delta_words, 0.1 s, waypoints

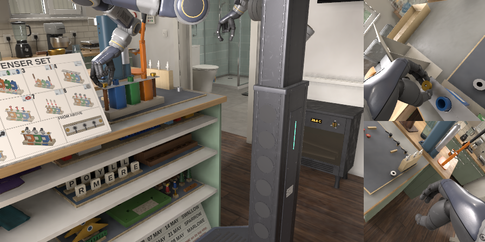R 219 101 1599, 0 100 0, -87 0 49, 34, tips 15 22 124, 24 72 126, 6 71 125, -10 40 66, -21 39 59. L -299 220 1145, 1 100 -1, 89 0 46, 17, tips 16 -30 124, 23 -63 125, 6 -62 125, -10 -40 64, -21 -39 57. Base. Camera 1247, -1 32 95, 100 3 0

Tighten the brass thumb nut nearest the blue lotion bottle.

R left 1 ccw 1 open 1t500499500i500500500m500500500r500500500l500500499 L up 1 tipaway 1 cw 34 close 14t500485496i499509498m501507498r500500498l500500497 B501500499
